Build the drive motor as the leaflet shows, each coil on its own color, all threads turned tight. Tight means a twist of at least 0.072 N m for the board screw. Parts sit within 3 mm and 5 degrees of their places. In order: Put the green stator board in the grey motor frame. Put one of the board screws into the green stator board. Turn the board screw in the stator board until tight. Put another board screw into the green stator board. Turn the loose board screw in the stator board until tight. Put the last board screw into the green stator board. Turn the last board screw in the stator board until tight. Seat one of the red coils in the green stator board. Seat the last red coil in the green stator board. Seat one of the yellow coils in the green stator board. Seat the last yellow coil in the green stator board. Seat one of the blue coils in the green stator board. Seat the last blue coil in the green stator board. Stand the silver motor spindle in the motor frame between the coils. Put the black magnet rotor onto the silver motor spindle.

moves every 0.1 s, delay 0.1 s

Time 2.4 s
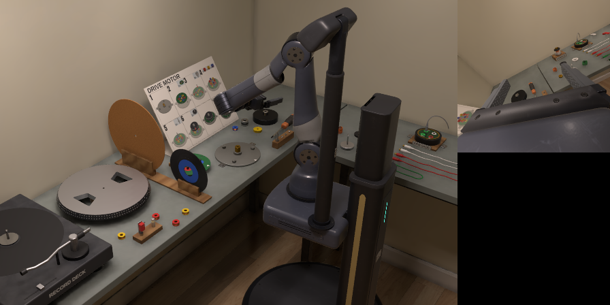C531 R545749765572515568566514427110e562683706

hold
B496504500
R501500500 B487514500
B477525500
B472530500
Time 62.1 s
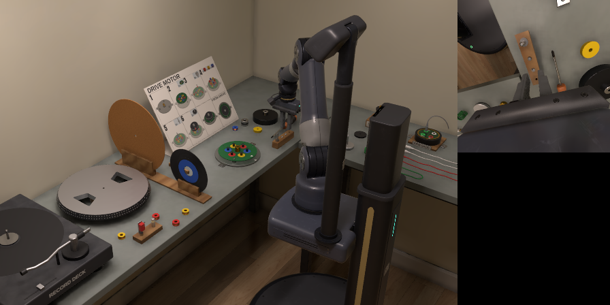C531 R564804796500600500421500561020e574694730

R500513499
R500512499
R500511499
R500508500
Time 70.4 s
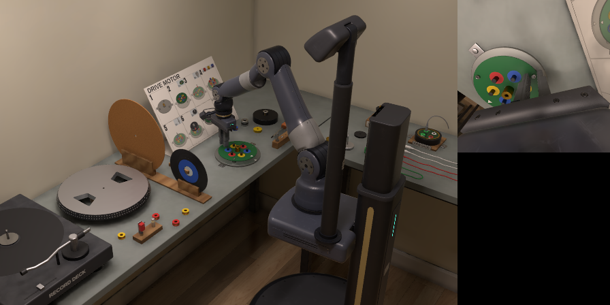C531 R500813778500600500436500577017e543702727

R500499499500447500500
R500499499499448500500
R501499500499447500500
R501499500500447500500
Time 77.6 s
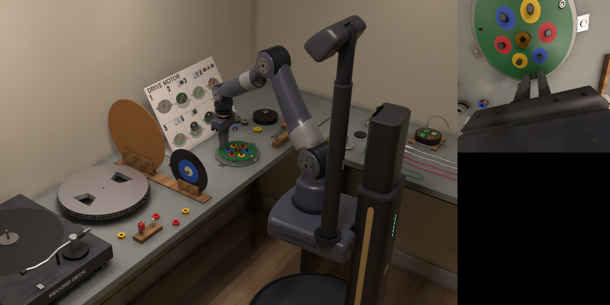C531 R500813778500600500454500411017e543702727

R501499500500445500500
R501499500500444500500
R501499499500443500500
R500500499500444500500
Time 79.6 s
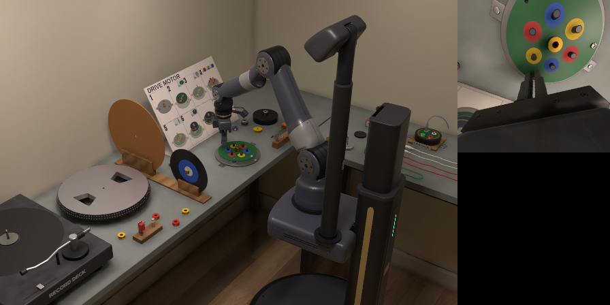C531 R500813778501600500502500400008e543702727

R500499500501552501500
R500499500500552500500
R500499500500553500500
R500499500501552500500
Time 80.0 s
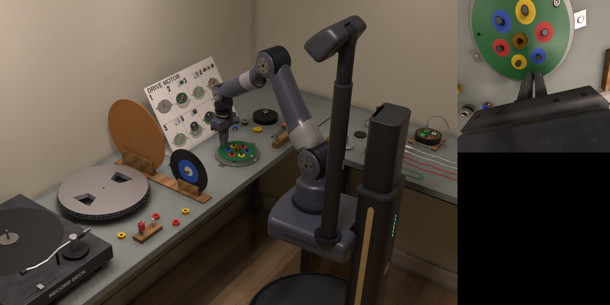C531 R500813778501600499431500427008e543702727

R500499500501552500500
R501499500501552501500
R501499500501552501500
R501499500500552500500
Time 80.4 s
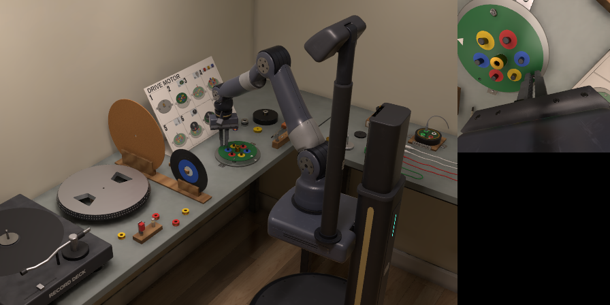C531 R500813777500600500400500497008e543702727

R501499500500552500500
R501499500500552500500
R501499500501552500500
R501499500501551500500
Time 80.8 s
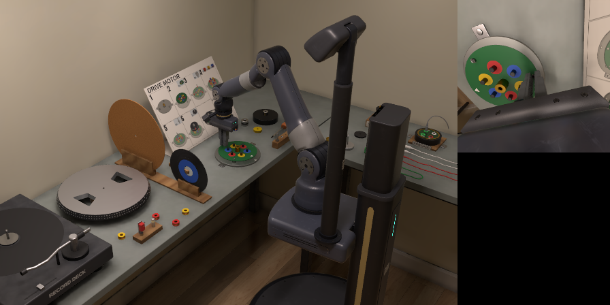C531 R500813778500600500426500568008e543702727

R501499500500552500500
R501499500500553500500
R501499500501552500500
R501499500501551500500
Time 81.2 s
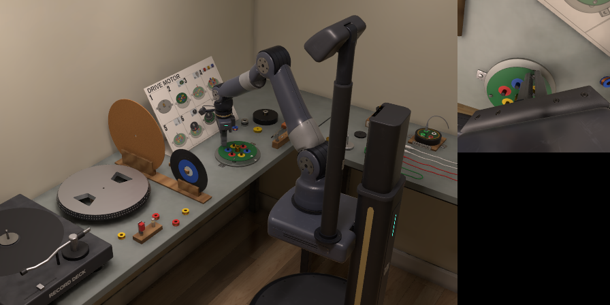C531 R500813778500600500495500600008e543702727

R501499500500545500500
R501499500500537500500
R501499500500522500500
hold
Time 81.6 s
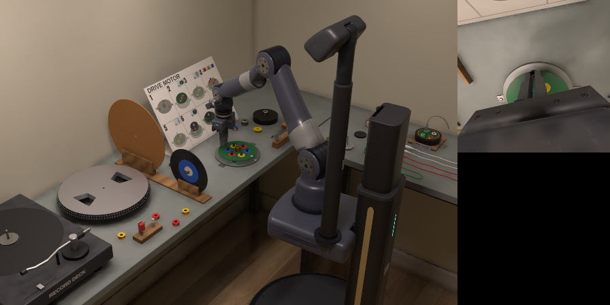C531 R500813778500600500553500585008e543702727

hold
hold
R501499499500499500510
R501499499500495500509
R501500500500482500500
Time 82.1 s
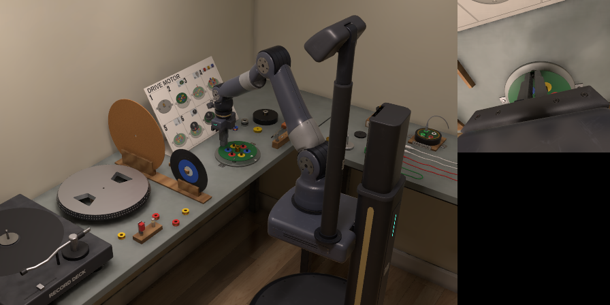C531 R500813778500600500555500583011e544702727

R501500500500468500500
R501500500500456500500
R501499499500449500500
R500499499500446500500
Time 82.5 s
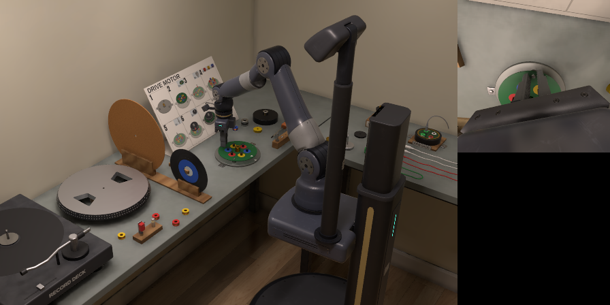C531 R500813778500600500515500599017e543702727

R500499500500446500500
R501500500500445500500
R501500500500446500500
R501499499499446500500
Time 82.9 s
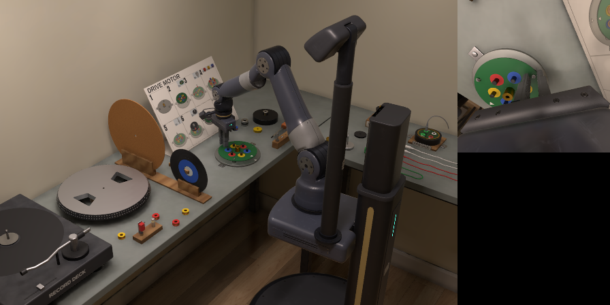C531 R500813778500600500447500585017e543702727

R500499499499446500500
R501499500500445500500
R501499500500446500500
R501499500500445500500
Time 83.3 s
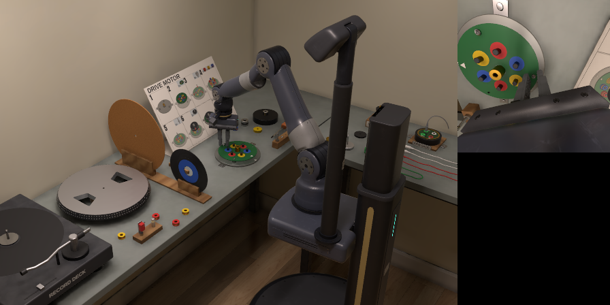C531 R500813778500600500401500510017e543702727

R500500500499446500500
R501500499499445500500
R501500499500446500500
R501499500500446500500
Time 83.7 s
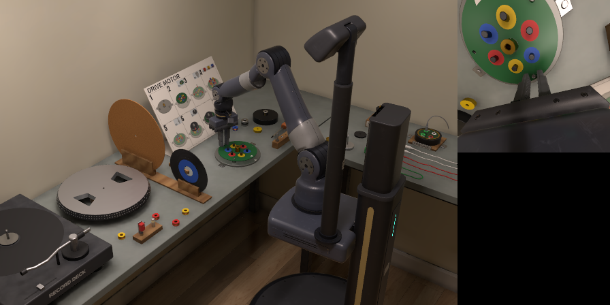C531 R500813778500600500425500434017e543702727

R500499500500446500500
R500499500500445500500
R501499499500445500500
R501499499499446500500
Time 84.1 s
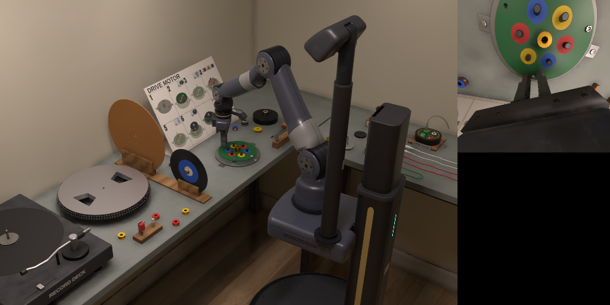C531 R500813778500600500497500400017e543702727

R501500500499446500500
R500500500500445500500
R500499500500447500500
R501499500500452500500
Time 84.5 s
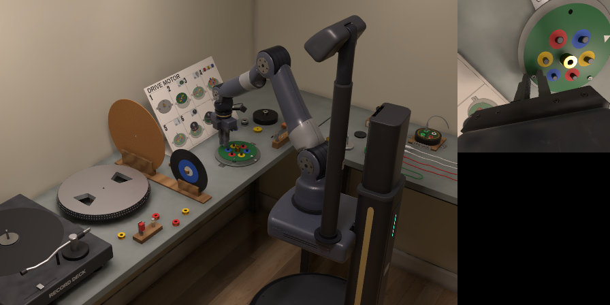C531 R500813778500600500570500429017e543702727

R501500500500461500483
R501500499500477500500
R500499499500492500500
R501499500500513501500
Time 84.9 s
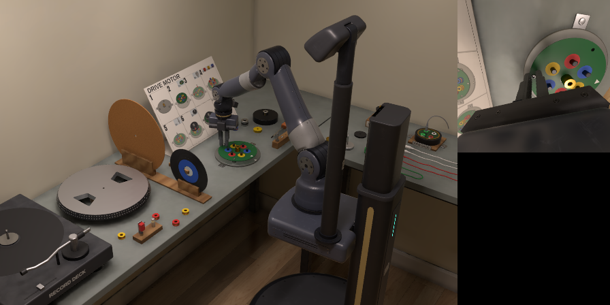C531 R500813778500600500597500477009e543702727

R501499500500531501500
R501499500500545500500
R501499500500551500500
R501499500500554500500
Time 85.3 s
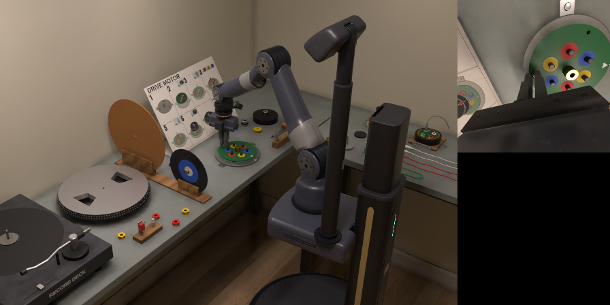C531 R500813778500600500581500441008e544702727

R501499500500555500500
R501499500500554500500
R501499500500555500500
R501499500501556500500
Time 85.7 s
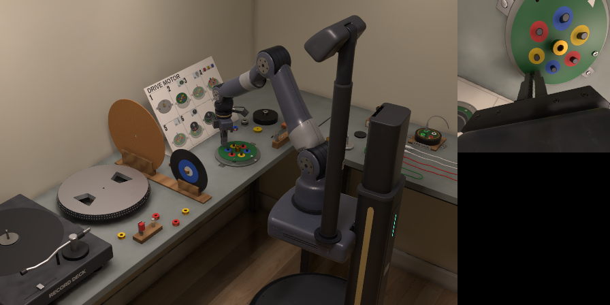C531 R500813778500600500524500403008e544702727

R501499500501556499500
R501499500500555500500
R501499500500555500500
R501499500500554500500
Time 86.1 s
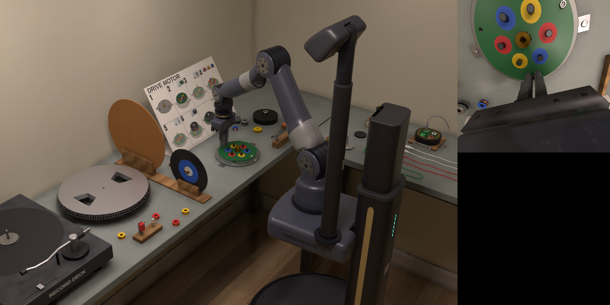C531 R500813778500600500436500423008e543702727

R501499500500556500500
R501499500501555500500
R501499500501555500500
R501499500500555500500
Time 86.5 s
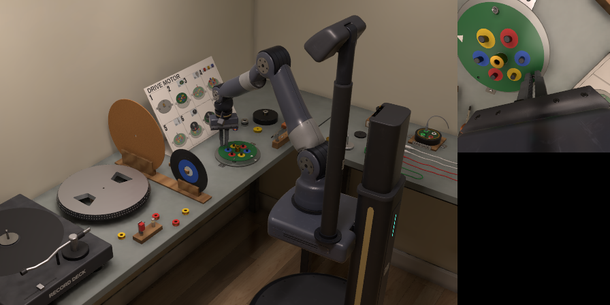C531 R500813778500600500400500493008e543702727

R501499500500556500500
R501499500501556500500
R501499500501555500500
R501499500500554500500
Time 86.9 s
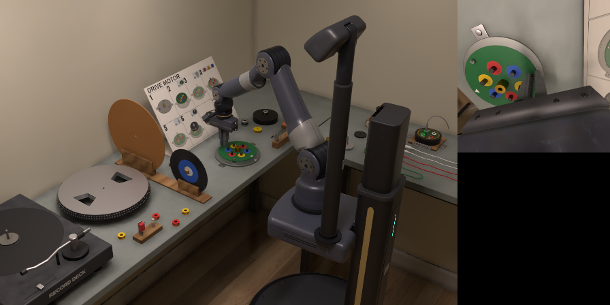C531 R500813778500600500428500569008e543702727

R501499500500555500500
R501499500501556500500
R501499500501554500500
R501498500500549500500
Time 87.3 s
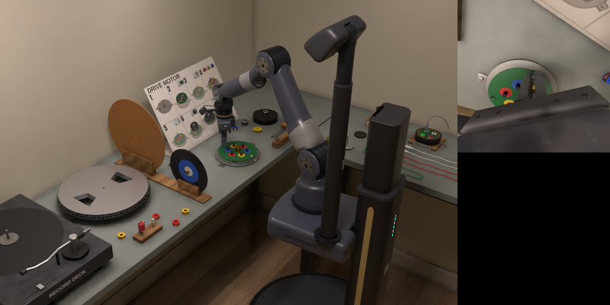C531 R500813778500600499490500600008e543702727

R501498500500541500500
R501498500500523500500
R501498500500508500500
hold
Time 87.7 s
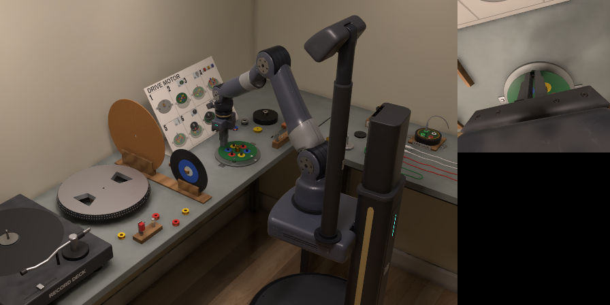C531 R500813778500600500554501584008e543702727

hold
R501499500501498500510
R501499500501495500509
R501499499500483500500
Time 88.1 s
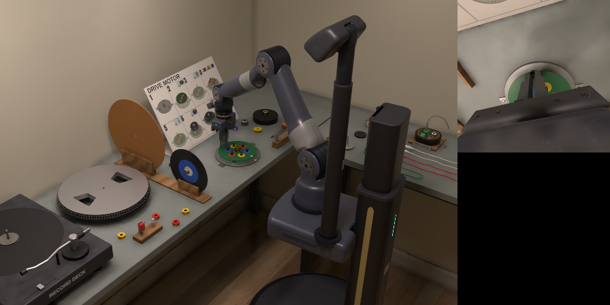C531 R500813778500600500555500584011e544702727

R501500499500469500500
R501500499500456500500
R500499499500449500500
R500499500500446500500
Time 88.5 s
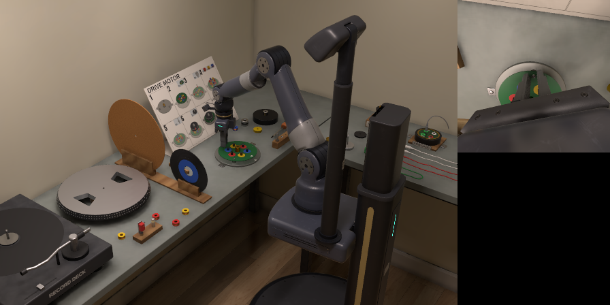C531 R501813778500600500516500599017e544702727

R501499500500446500500
R501500500499446500500
R501500499499445500500
R500500500500445500500
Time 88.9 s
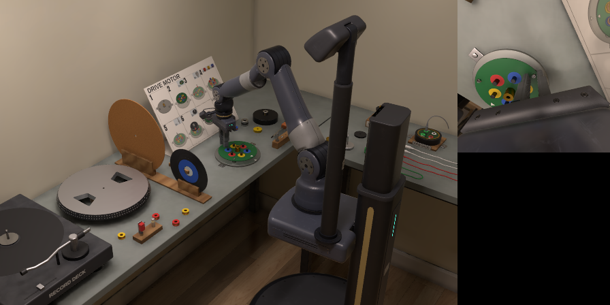C531 R500813778500600500441500580017e544702727

R500499500500447500500
R501499500500446500500
R501499499500445500500
R501499499500446500500
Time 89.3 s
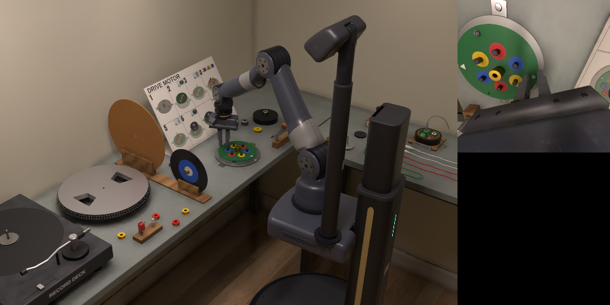C531 R500813778500600500401500512017e543702727

R501500500500447500500
R501500500500446500500
R500499500500445500500
R500499499500446500500
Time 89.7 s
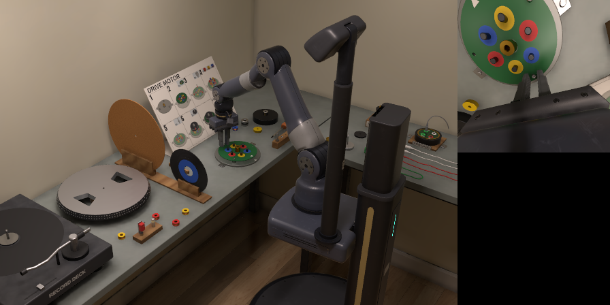C531 R501813778500600500423500436017e544702727

R501499499500447500500
R501499500500446500500
R501499500500445500500
R501500500500445500500
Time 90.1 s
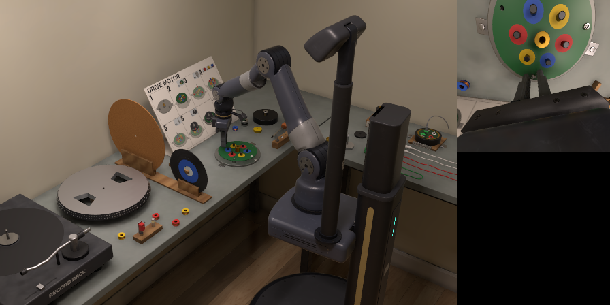C531 R500813778500600500492500400017e544702727

R500500500500447500500
R500500500500452500500
R501499499500461500483
R501499499500476500500
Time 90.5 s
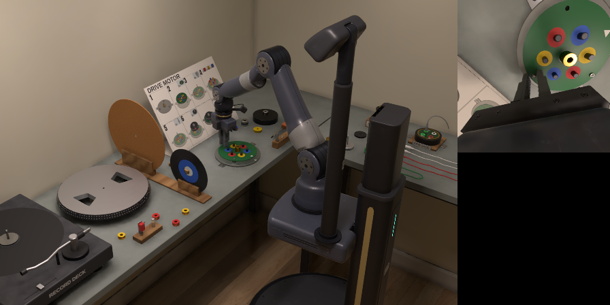C531 R500813778500600500564500423017e544702727

R501499500500493500500
R501500500500514500500
R501500500500531500500
R501500500500543500500
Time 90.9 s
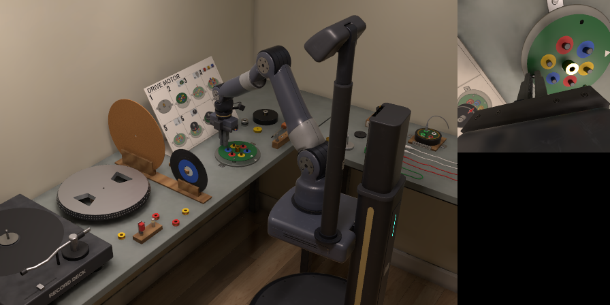C531 R500813778500600500573500432008e544702727

R501500500500552500500
R501500500500555500500
R501500500500554500500
R501500500500554500500
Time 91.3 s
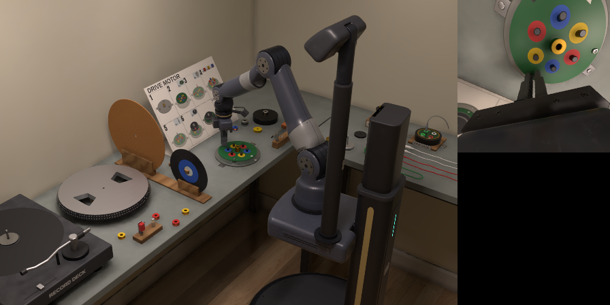C531 R500813778500600500510500401008e544702727

R501499500500555500500
R501499500500555500500
R501499500500554500500
R501499500500555499500
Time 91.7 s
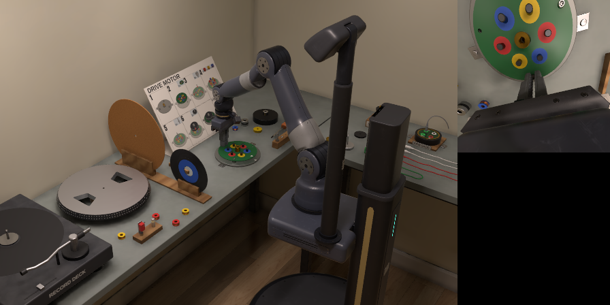C531 R500813778500600500443500418008e544702727

R501499500500555499500
R501499500501554500500
R501499500501555500500
R501499500501555500500
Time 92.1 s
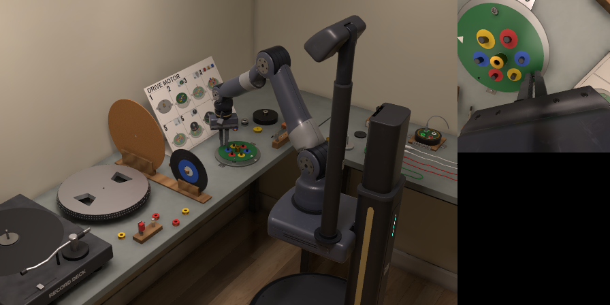C531 R500813778500600500400500495008e543702727

R501499500500556500500
R501499500500554500500
R501499500501555500500
R501499500501554500500
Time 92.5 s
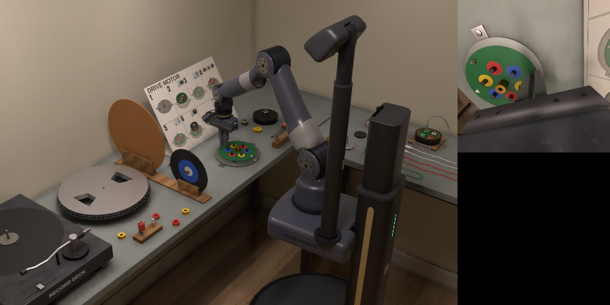C531 R500813778500600499428500570008e543702727

R501499500501554500500
R501499500500554500500
R501499500500554500500
R501499500500549500500
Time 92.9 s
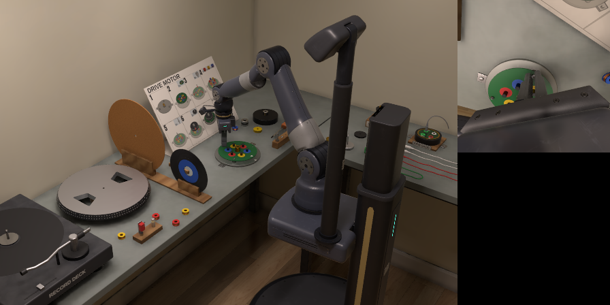C531 R500813778500600500501500600008e543702727

R501499500501539500500
R501499500501523500500
R501499500500508500500
hold
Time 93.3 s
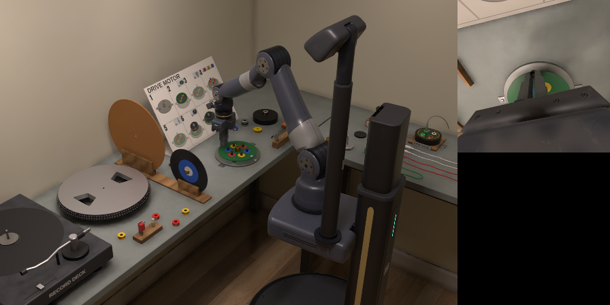C531 R500813778500600500553500585008e543702727

hold
R501499500500499500510
R501499500500495500509
R501500499500483500500
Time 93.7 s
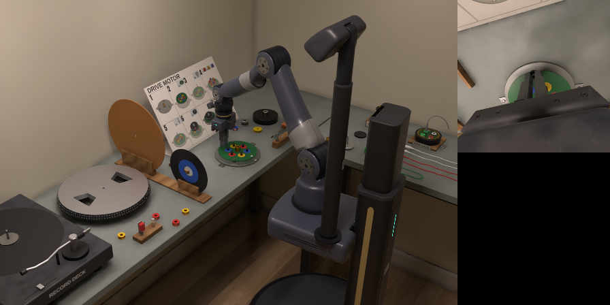C531 R500813778500600500555500583012e544702727

R501500499500469500500
R500499499500457500500
R500499500500450500500
R501499500500448500500
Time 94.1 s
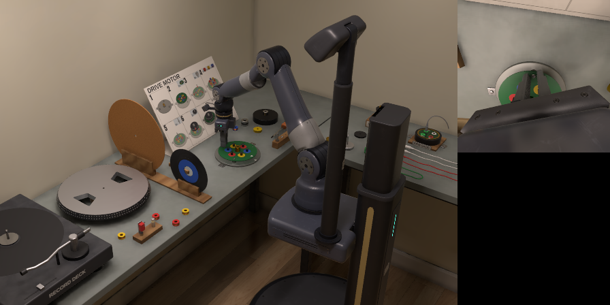C531 R500813778500600500516500599017e543702727

R501500500500447500500
R501500499500447500500
R500499499500447500500
R500499500500447500500
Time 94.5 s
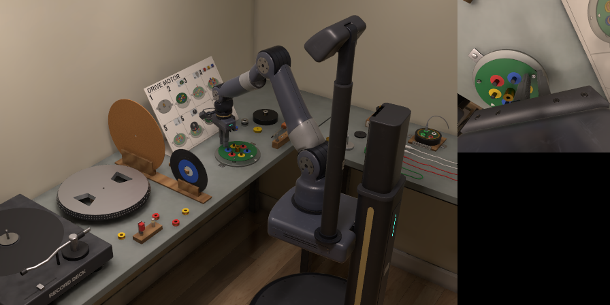C531 R500813778500600500441500581017e543702727

R501499500499446500500
R501500500499447500500
R501500500500448500500
R501499500500447500500
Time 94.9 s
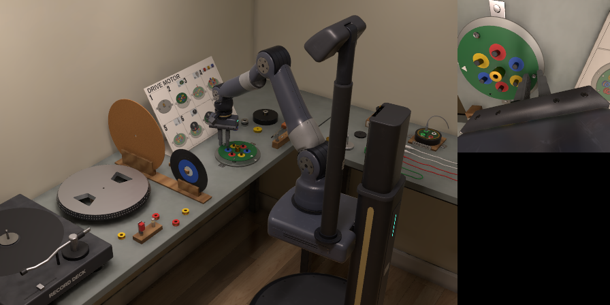C531 R500813778500600500401500516017e543702727

R500499499500447500500
R500499499500446500500
R501499499500447500500
R501499500499448500500
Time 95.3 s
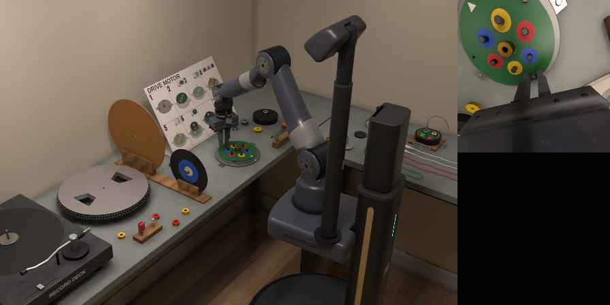C531 R500813778500600500420500440017e543702727

R501500500499448500500
R501500500500447500500
R501499500500447500500
R500499500500447500500
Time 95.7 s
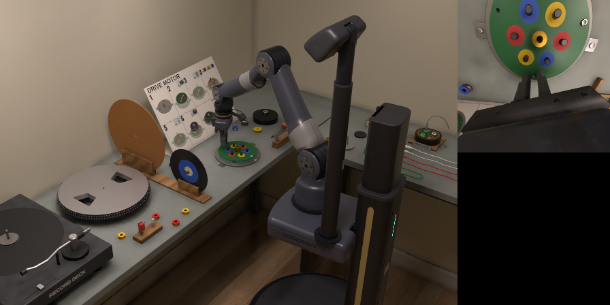C531 R500813778500600500485500401017e544702727

R500500500500447500500
R501500499500448500500
R501499499500447500500
R501499500500446500500
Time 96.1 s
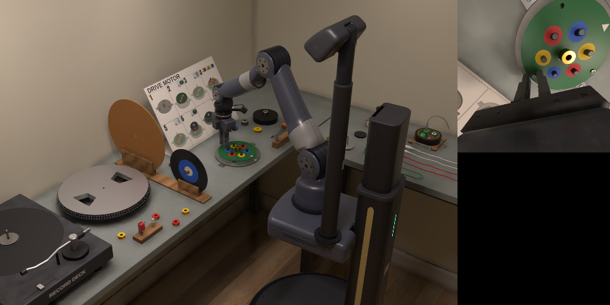C531 R500813778500600500560500420017e543702727

R500499500500446500500
R500500500500447500500
R501500499500447500500
R501499499499454500500
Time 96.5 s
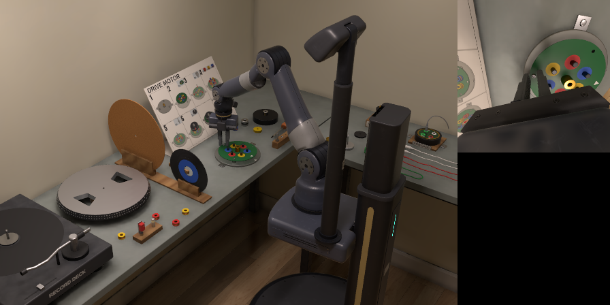C531 R500813778500600500597500478017e543702727

R501499500499462500483
R501499500500476500500
R501499500500490500500
R501499500
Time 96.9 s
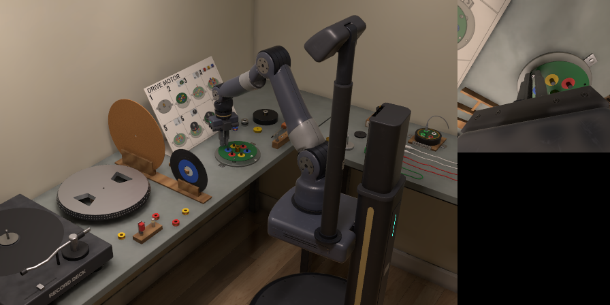C531 R500813778500600500591500541008e543702727

hold
hold
R501499500501516500500
R501499500501532500500
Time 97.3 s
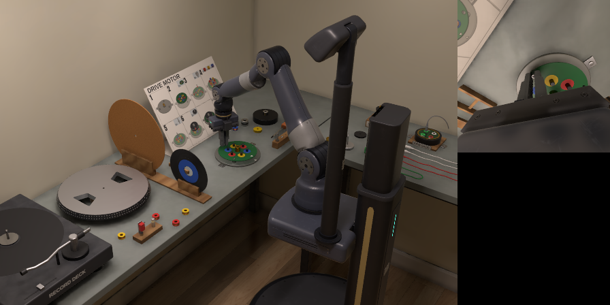C531 R500813778500600499591500541007e543702727

R501499500500544500500
R501499500500550500500
R501499500501553500500
R501499500501553500500
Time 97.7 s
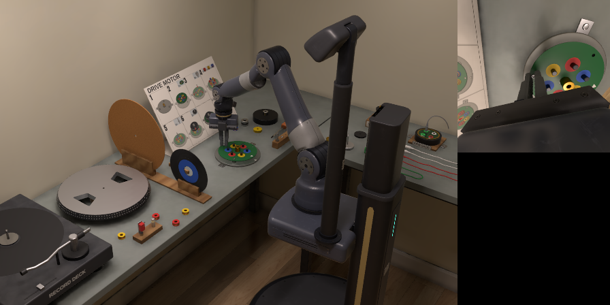C531 R500813778500600500597500475007e543702727

R501499500500554500500
R501499500500554500500
R501499500500554500500
R501499500500554500500
